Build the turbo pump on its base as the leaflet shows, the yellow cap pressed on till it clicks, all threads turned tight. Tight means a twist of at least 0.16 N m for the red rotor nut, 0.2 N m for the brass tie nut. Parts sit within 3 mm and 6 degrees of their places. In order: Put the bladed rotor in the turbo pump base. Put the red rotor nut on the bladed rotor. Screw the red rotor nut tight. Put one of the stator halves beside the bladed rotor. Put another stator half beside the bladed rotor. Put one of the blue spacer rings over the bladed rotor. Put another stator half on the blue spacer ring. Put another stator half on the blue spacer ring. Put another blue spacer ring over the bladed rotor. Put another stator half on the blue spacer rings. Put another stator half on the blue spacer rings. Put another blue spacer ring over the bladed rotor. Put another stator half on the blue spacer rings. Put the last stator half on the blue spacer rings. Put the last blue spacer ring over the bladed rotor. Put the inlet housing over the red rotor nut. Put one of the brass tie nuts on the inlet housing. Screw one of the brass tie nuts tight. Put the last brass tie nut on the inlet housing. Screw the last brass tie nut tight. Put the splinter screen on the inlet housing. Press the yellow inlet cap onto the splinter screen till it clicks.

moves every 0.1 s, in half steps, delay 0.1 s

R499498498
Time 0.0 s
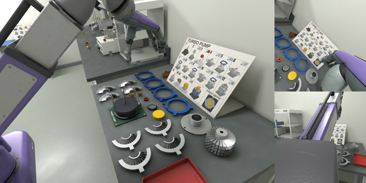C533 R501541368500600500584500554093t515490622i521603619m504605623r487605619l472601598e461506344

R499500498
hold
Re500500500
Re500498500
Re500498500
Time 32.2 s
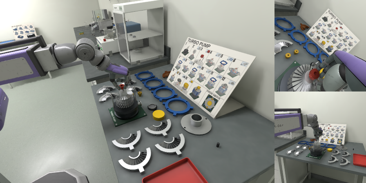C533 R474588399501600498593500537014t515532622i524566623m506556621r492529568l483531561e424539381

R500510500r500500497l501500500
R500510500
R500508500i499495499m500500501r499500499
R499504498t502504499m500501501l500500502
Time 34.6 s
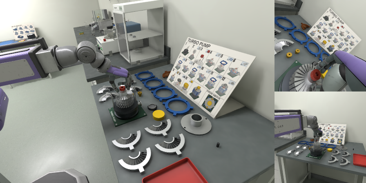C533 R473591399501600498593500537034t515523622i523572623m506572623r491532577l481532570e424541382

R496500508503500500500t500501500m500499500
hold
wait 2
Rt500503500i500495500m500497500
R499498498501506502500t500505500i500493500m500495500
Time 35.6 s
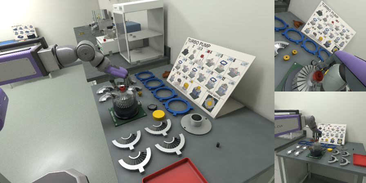C533 R473591401499600500599501514024t515528622i524566623m506567623r491532578l481532570e422541387

R499498498497608500500t504529487i497482495m499485493r500499496
R500498497497608500500t504526489r500499496l502500496
R500496497498608501500i497482495m500487495r500499496l502500496
R499496498498606501500t503525489r500499496l501500496
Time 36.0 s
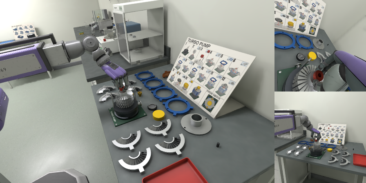C533 R472591401500600501588501453019t515531621i524565623m505564622r491531574l483531566e424542404

R499496498498608501500t503523490i498484496m500490496r500499496l501499496
R499498498498608501500t502517494i498489498m500493498l501500498
R500498497498608501500t501506498i499497499m500498499r500500501l500500501
R500498497498600501500t501500500i499501500m500500499r500501502
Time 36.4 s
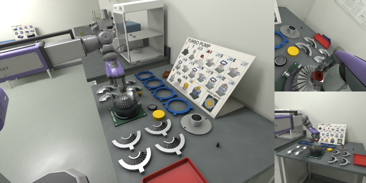C533 R473591402501600501526501404019t515530621i525564623m505564622r492529570l483531561e438541416

R498496497500566503500t501500500m500501500l500500502
R498498497500530503500t501500500i500502500
Rt501500500m500501500
Rt501498500i500503500m500503500
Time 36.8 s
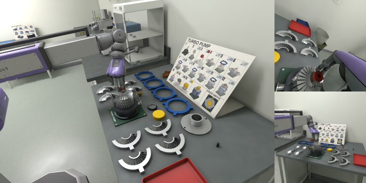C533 R473591401500600500479500402023t515527622i524566623m505565622r492530572l483531563e451541419

Rt501497500i500504500
Rt501497499
Rr500500501l500501502
R500498500500492500500t499500500m500501500r500501503l499501505
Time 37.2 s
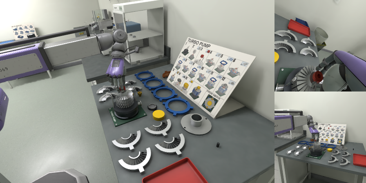C533 R473591401500600500479500402029t516525622i524570623m505568622r492530572l483531563e452541419

R499498498502456499500m501502500l499501506
R499498498502414499500r499501503l500500504
R496498498500388500500l500501502
R497498500500382500500r500500502l500501502
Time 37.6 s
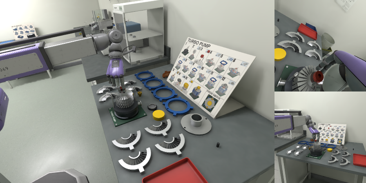C533 R473591401500600501506501400031t515524622i524570623m506570622r492531576l482531568e445541418

R497498500502382499500r500500501l500501502
R498498497500382497500
R498498497500382497500
R499498498500380497500
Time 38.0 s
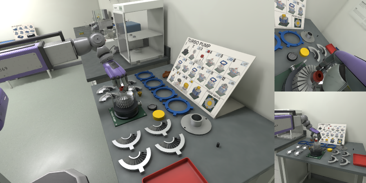C533 R473591402498600500568501427031t515524622i524570623m506570622r491531578l482532570e427541407

R499496498503382498500
R498496497503384498500
R499496496503382498500
R500498497503384498500
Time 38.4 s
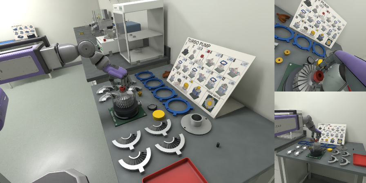C533 R472591401498600499600502508031t515524622i524570623m506570622r491531578l482532570e421541389

R502498499503382498500
R502498499503382500500t500502500i499495499
R502496499503380500500t500505500i499494499m500496500
R500496497503390500500m500496501
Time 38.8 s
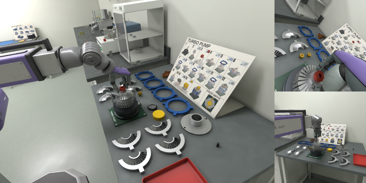C533 R472591401500600498564501577030t515525622i524569623m506570622r491531578l482532570e432541375

R500498497503426500500t500504500i500497500
R502498499501474502500t500501500i500501500m500501500
R500498500501536502500t502516494i499493498m499493497r500499498l501500499
R500498500501584502500t504531485i498484495m499485493r500499496l501499496
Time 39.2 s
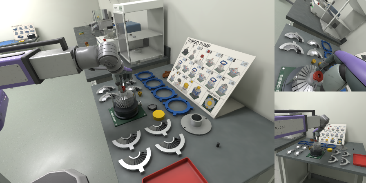C533 R473591401501600499519501598024t515528622i524566623m506567623r491531578l482532570e446541372

R497498500500610500500t505538479i497479493m499481491l502499496
R498498501500618500500t506538479i497478493r500499496l502499496
R498498501500618497500t506539478i496477492m499481491r500499496l502500496
R498498501500618497500t506537480i496478493r500499496l501499496
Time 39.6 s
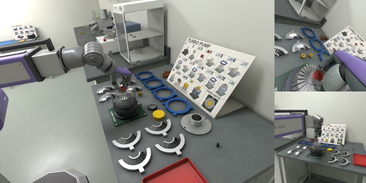C533 R473591401498600499574502567018t515531621i524565622m506565622r491530575l483531565e431541377

R500498500499618498500t505533483i496482494m500485493r500499496l501499496
R501498502499618498500t504526488i498485496m502489495r500499496l500499496
R503498500499620498500t503520492i498488497m502492497r500499496
R503498500497620500500t502517494i498490498m502494498r500499496
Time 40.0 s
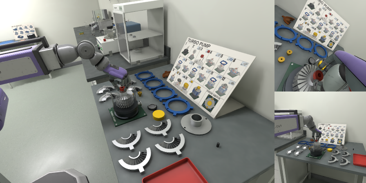C533 R472591401498600501600502495018t515531621i524566623m504564621r492529570l484530560e421541391

R503498500497620500500t502514495i498492498m501495498r500500496l500501499
R502498499497620500500t502512496i499493499m501496499r500500496l500501499
R502498499497618500500t502515495i499491498m500495498
R502498499498618501500t502514495i499492498
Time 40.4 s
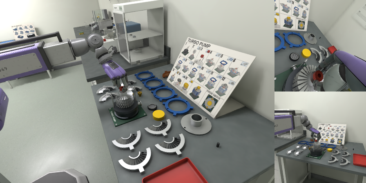C533 R473591401500600502566501425020t514530622i524565623m506565622r492529566l483531557e429541409

R502498499498620501500t501505499i499498500m500498500r500500501
R500498497498610501500t501500500i499501500m500501500
R500498497498574504500t501500500i499501500
Rt501500500i500501500m500501500
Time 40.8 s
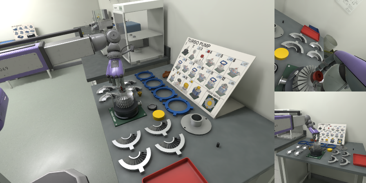C533 R473591401501600501494501400022t513529622i524566623m506566622r492528567l483531557e447541418

R499498498500508503500t501500500i500502500m500501500
Rt501498500i500503500m500503500
Rt501498499
R499498498500498500500t501498499i500501500m500501500
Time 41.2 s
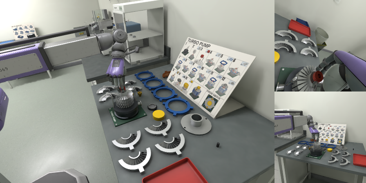C533 R473591401500600500479500402026t514527622i523568623m506568622r492528567l483531557e452541419

R499498498500468500500t500498500r500500503l500500504
R499500498502426499500i500501500m500501500r500501506l499500505
R499498498502394499500r500501506l499501509
R498498497500384500500t501500500r500502506
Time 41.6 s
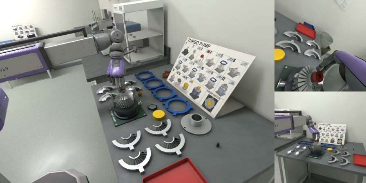C533 R473591401500600500501500400030t514524622i523569623m506569622r492529570l483531560e446541418

R497498500499382498500r499502505l500501506
R497498500500384497500r500501503l500501502
R499498498502384499500r500501502l500501502
R498498497502384499500l500501502
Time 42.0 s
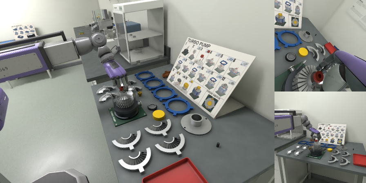C533 R473591402499600500564501423031t515524622i523570623m506570622r491531576l482532567e428541408

R498498497502382499500l500500503
R498496497503382498500
R500496497503382498500
R500496497503384498500
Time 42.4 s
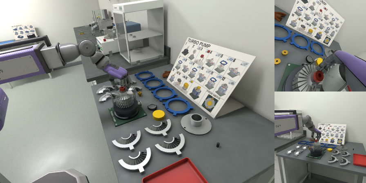C533 R472591402498600499600502502031t515524622i523570623m506570622r492531578l482532570e422541391

R500498497503382498500
R500498497504382499500i500499500
R502498499504382499500t500504500i500495500m500497500
R502496499503384500500t500505500
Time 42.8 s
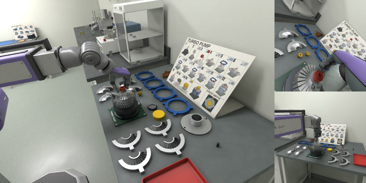C533 R473591401500600498569502572031t515524622i523570623m506570622r492531578l482532570e431541376

R502498499503414500500i500495500m500496501
Rt500504500m500496501
R499498498501518502500t500503499m500500499
R497498500501572502500t502520493i499489497m500492496r500499497l501500498
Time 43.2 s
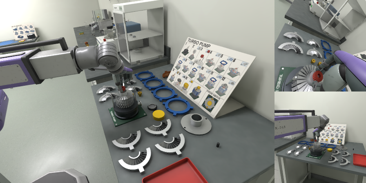C533 R473591401501600499519501598024t515527622i524566623m506566623r492531578l482532570e446541372

R497500500501604502500t504533484i497481494m499486493r500499496l502499496
R497498500500616500500t505533484i497481494m499486494r500499496
R499498498499618498500t506533484i497480494m499485494r500499496l502499496
R500498500500620497500i497479494r500499496l501499496
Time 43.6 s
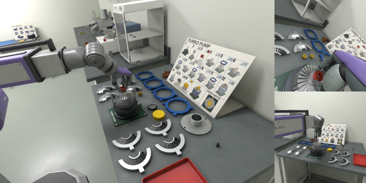C533 R473591401498600499570501571019t514531621i524565623m505564621r492531575l483531567e432542376

R500498500500618497500t505530486i497480494m501487495r500499496l501499496
R500498500499618498500t504526488i497483495m501489495r500499496l501499496
R500498500497616500500t504522491i497486496m501492497r500499496l501500496
R500498500497618500500t504516494i497489497m500495498r500499496
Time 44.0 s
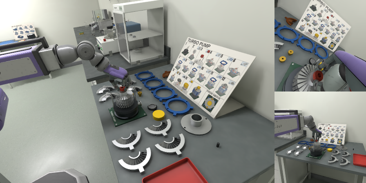C533 R473591401499600501600501509018t514531621i525564623m506564622r492529571l483530562e421542390

R500498500497618500500t504513496i497491498m500496499r500499496
R502498499497618500500t504512496r500500496l500501498
R502498499497620500500t503513496
R502498499498618501500
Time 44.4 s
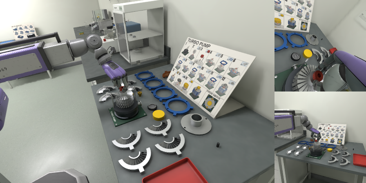C533 R473591401500600501570501429020t515529621i524565623m506564622r492528567l484530558e428542408

R502498499498618501500t501507498i499496499m500499499r500499500
R502498499498616501500t500501500i500501500m500501500r500500501l500500501
R502498499497588502500t501500500
R500498497498544504500t501500500i500501500m500501500r500500501
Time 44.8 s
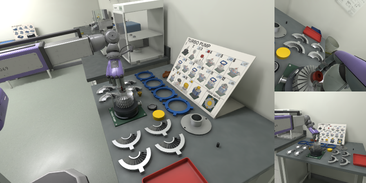C533 R473591401501600501498501400021t514529622i524565623m506565622r492528566l483531557e446541418

Rt501500500i500501500m500501500
R499498498501502502500t501499499i500503500m500502500
Rt501497499i500504500m500503500
R499498498t501497499m500502500
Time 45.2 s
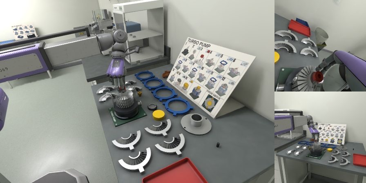C533 R473591401500600500479500402025t514526622i524567623m506567622r492528567l483531558e452542419

R499498498500486500500i500502500r500500501l500500501
R499498498500448500500t500500501i500501500m500501500r500500503l500500506
R497500500500408500500l500500508
R496498498500388500500r499502506l500500505
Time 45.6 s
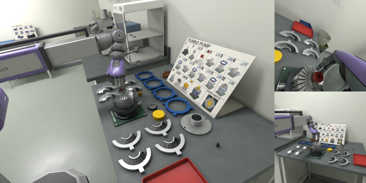C533 R473591401500600500492500400031t515524621i524570623m506569622r492528568l483531559e449542419

R496498498500382500500m500501501r499502505
R499498498500382497500r499502505l500501502
R499498498500382497500l500501502
R499498498502382499500r500501503l499502506
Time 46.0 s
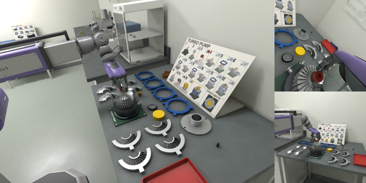C533 R473591401499600500564501423031t515524622i524570623m506570623r492530575l483531565e430542410

R497498500502382499500
R498498497503382498500
R498496497503382498500
R499496496503382498500
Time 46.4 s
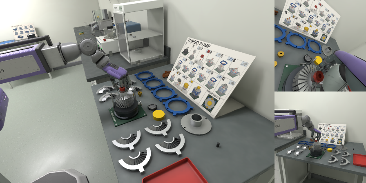C533 R473592402498600499600502491031t515524622i524570623m506571623r492531578l482533570e422542393

R500498497503384498500
R502498499504382499500
R502498499503382500500t500503500i499497500m500497500
R502498499503382500500t500506500i499494500m500494500
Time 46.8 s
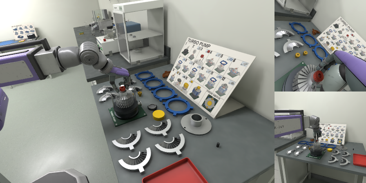C533 R472591401500600498582501557031t515524622i524570623m506571623r492531578l482533570e429542378

R500498497503396500500m500494500
R499496498504436502500t500503499i500497499m500498499
R499498498504486502500t501513495i499493498m500494497r500499497l501499499
R497498500501546502500t502523491i499488497m500489495r500499496l501499496
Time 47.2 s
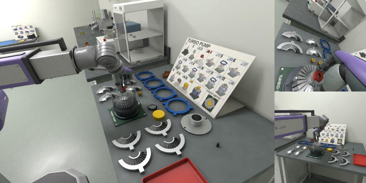C533 R473591401501600499520501598023t515528622i524566623m506566623r492531578l482533570e445542372

R497498500500592500500t503529487i498485496m499486494r500499496l502499496
R497498500500614500500t505535482i497481494m499482492r500499496l502500496
R498498501502618499500t506533483m499483492r500499496l502500496
R500498500499618498500t506532485m500483493r500499496l501499496
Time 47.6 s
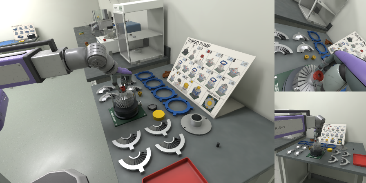C533 R473592401499600500563501578019t514531621i524565623m506565622r492530574l483531566e433542375

R500496500499616498500t505530486i498482495m500484493r500499496l501499496
R500498500499616498500t505527488i498485496m500486495r500499496l500499496
R500498500499618498500t504522491i498488497m499489496r500499496
R500498500499620498500t504517494i497491498m499492497r500499496l500500497
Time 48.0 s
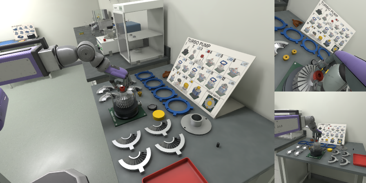C533 R473592401499600501599501510019t514531621i525564623m507565622r492529570l484530560e422542388

R500498500497618500500t503511496i498493498m500494498r500500496
R502498499497620500500t503508498i498495499m500496499r500500496
R502498499497620500500
R502498499497620500500t503515495i498492498m500493497r500501498
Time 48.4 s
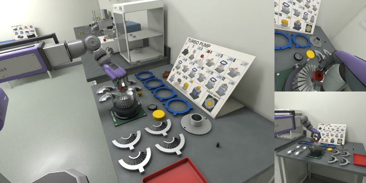C533 R473592401500600501577501436021t515530622i524565623m506565623r492528566l483530557e426542406

R499498498498620501500t502512496i499494498m500495498
R499498498500620503500t500503500i500499500m500499500r500500501
R499498498498604504500t500499500i500501500m500501500
R502496499498564504500i500501500m500501500
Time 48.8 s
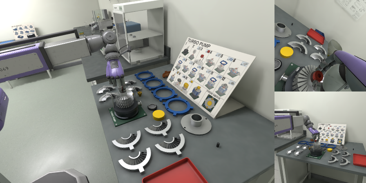C533 R473592401501600501507501400021t515529622i524565623m506565622r492529565l483530557e443542418

Rt501499500i500501500m500502500
R499498498i500501500
Rt501497500i500503500m500504500r500500499
R499498498500500500500i500503500m500503500
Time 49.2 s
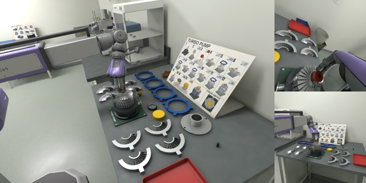C533 R473591401500600500479500402025t515527622i524567623m506567623r492528566l483530557e452542419

R499498498500494500500i500502500r499500500l500500501
R499498498500458500500t500499500i500501500r500500503l500500506
R499500498500416500500r499502509l500499507
R497498500500390500500m500501500l499501509
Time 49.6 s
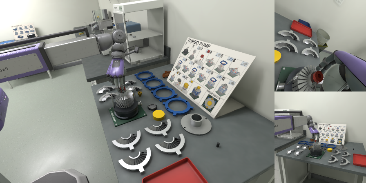C533 R473591401500600500489500401030t515524622i524570623m506570623r492528567l483530559e449542419

R496498498502384499500l500501505
R499498498502382499500r500501503l500501503
R498498497500382497500r500501503l500501502
R499498498500382497500l500501502
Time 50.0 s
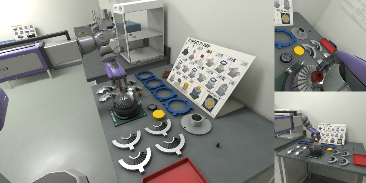C533 R473592401498600500560501420031t515524622i524570623m506571623r491530576l482531566e431542411

R496498498500382497500l500502504
R498496497503382498500l500501503
R498496497503382498500
R500496497503382498500
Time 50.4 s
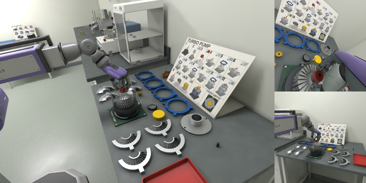C533 R472592402498600499599501487031t515524622i524570623m506571623r491531578l482532570e421542394

R500498497503382498500
R500498497504382499500
R502498499503382500500t500502500i500499500m500498500
R502498499503382500500t500506500i500496500m500495500
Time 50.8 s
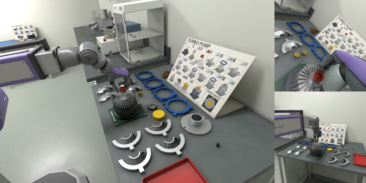C533 R472592401500600499579501562031t515524622i524570623m506571623r491531578l482532570e428542378

R502498499503388500500
R500498497503426500500t500505500i500495500m500495500
R499498498503474500500t500509497i499496499m500496498r500500499
R499498498501536502500t502525489i498488497m499489495r500499496l501500498
